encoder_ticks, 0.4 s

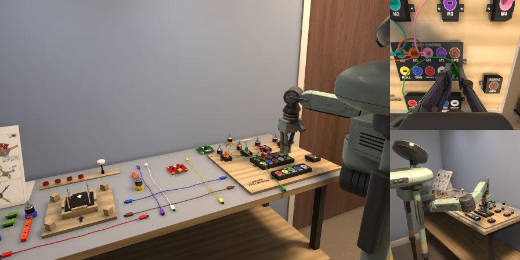R joints 72 99 -78 106 -81 95 -144, 695 -148 67, 8 0 -100, -1 -100 0, 12. Torso joints 592. Base. Camera -172 634 539, 88 -35 -31, -38 -92 -5
2870,3171,1156,3258,1125,3126,412,12,592,0,0,2048

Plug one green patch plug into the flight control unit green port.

2874,3160,1143,3268,1110,3112,415,7,591,0,0,2048
